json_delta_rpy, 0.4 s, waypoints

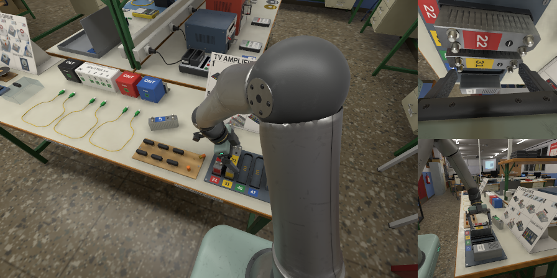R 378 196 80, 10 -51 -85, 98 20 0, 110. Camera 2 174 676, 56 19 -81, 33 -94 0

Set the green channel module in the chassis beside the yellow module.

{"arm": {"position": {"x": 31.3, "y": 24.0, "z": 26.9}, "rotation": {"roll": 6.9, "pitch": 1.3, "yaw": -0.4}, "grip": 0.73}}
